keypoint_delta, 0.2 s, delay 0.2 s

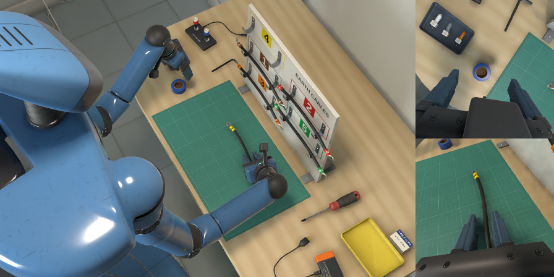R 101 1761 946, -27 61 74, 94 0 35, 27. L -137 1667 1243, 19 96 19, 77 -3 -64, 94. Base. Camera 2544, -2 86 50, 100 2 0

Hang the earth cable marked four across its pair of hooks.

R500502499526501510476501491 L500500500 B500500500
